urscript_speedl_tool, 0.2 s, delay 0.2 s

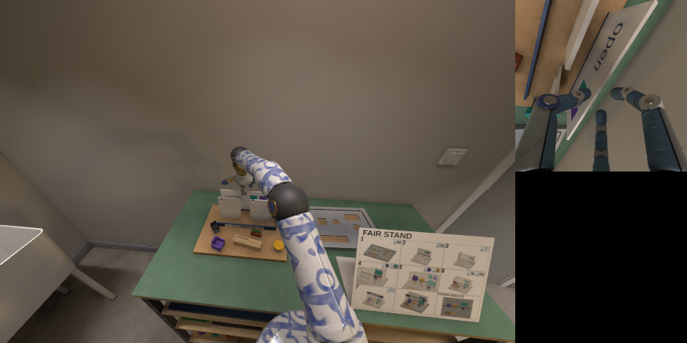R -60 574 663, 3 94 34, 9 -34 94, 35, tips 0 -26 146, 22 13 147, -22 13 146. Base. Camera 1622, 0 58 81, 100 0 0

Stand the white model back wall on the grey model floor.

speedl(in_tool([-0.003, -0.020, 0.055, 0.00, 0.00, 0.00]), a=5)
rq_move(191)
set_thumb([0.000, 0.000, 0.000])
set_index([0.000, 0.000, 0.000])
set_middle([0.000, 0.000, 0.000])
set_base([0.000, 0.000, 0.00])
